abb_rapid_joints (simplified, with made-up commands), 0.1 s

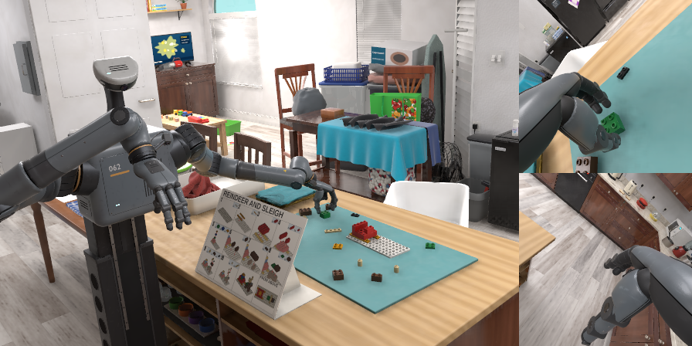R joints 75 67 -39 115 -108 97 -121, 495 -103 409, 0 0 -100, 100 0 0, 96, tips 17 -13 122, 29 106 123, 6 107 125, -18 107 121. L joints -47 40 40 89 32 -51 48, 99 796 49, -1 0 -100, -17 -99 0, 45, tips 17 -16 124, 26 -77 124, 6 -78 124, -13 -40 66. Torso joints 756. Base. Camera 1560 -650 862, -76 58 -30, 63 78 -8
T_ROB_R: MoveAbsJ [75.2,66.9,-39.1,114.6,-107.6,96.8,-121.5], v10, fine, tool0;
T_ROB_R: g_MoveTo 96.0;
T_ROB_R: Set_thumb [16.8,-12.7,121.9];
T_ROB_R: Set_index [29.1,106.0,123.5];
T_ROB_R: Set_middle [5.6,107.0,124.6];
T_ROB_R: Set_ring [-18.0,106.8,121.1];
T_ROB_L: MoveAbsJ [-46.5,39.9,39.9,89.4,32.0,-50.7,48.3], v10, fine, tool0;
T_ROB_L: g_MoveTo 45.1;
T_ROB_L: Set_thumb [16.6,-15.9,123.5];
T_ROB_L: Set_index [26.3,-77.2,124.4];
T_ROB_L: Set_middle [5.6,-77.8,124.5];
T_ROB_L: Set_ring [-13.1,-40.2,66.3];
Set_torso [756.3];
Set_base [0.0,0.0,0.0];

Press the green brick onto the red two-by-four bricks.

T_ROB_R: MoveAbsJ [75.2,67.0,-39.1,114.7,-107.5,96.8,-121.5], v10, fine, tool0;
T_ROB_L: MoveAbsJ [-45.4,39.3,38.7,87.7,31.3,-48.9,47.8], v100, fine, tool0;
T_ROB_L: g_MoveTo 45.2;
T_ROB_L: Set_thumb [16.7,-15.4,123.5];
T_ROB_L: Set_index [26.2,-77.5,124.4];
T_ROB_L: Set_middle [5.6,-77.9,124.4];
T_ROB_L: Set_ring [-13.2,-40.2,66.4];
